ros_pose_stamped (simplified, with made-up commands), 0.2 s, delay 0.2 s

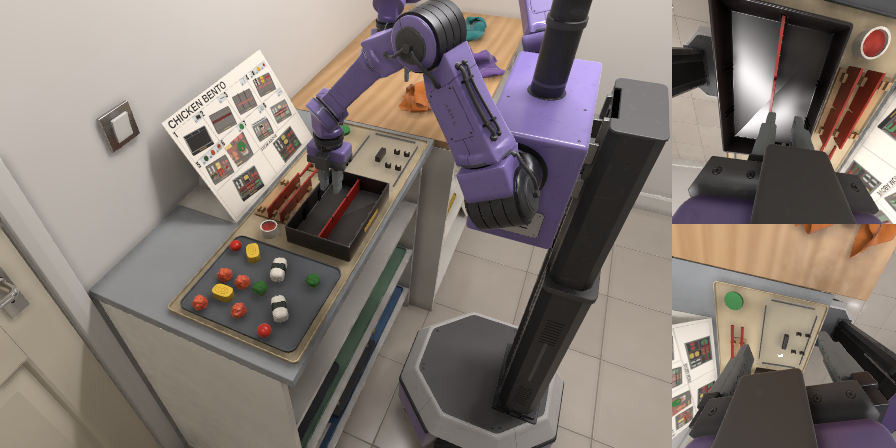R 463 -260 218, 0 0 -100, -93 -37 -1, 94. L 466 105 104, 1 0 -100, 100 -1 1, 24. Base. Camera 34 916 850, 34 -64 -69, -90 -43 -4
right_pose: {position: {x: 0.4626, y: -0.2596, z: 0.2175}, orientation: {x: -0.827, y: 0.562, z: -0.001, w: 0.003}}
right_gripper: {position: 0.0940}
left_pose: {position: {x: 0.4656, y: 0.1049, z: 0.1038}, orientation: {x: 0.712, y: 0.702, z: 0.003, w: 0.005}}
left_gripper: {position: 0.0240}
base: {forward: 0.0000, left: 0.0000, turn_left: 0.000}

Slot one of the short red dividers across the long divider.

right_pose: {position: {x: 0.4644, y: -0.2596, z: 0.2170}, orientation: {x: -0.827, y: 0.562, z: 0.000, w: 0.003}}
left_pose: {position: {x: 0.5604, y: 0.0865, z: 0.1025}, orientation: {x: 0.712, y: 0.702, z: 0.002, w: 0.003}}
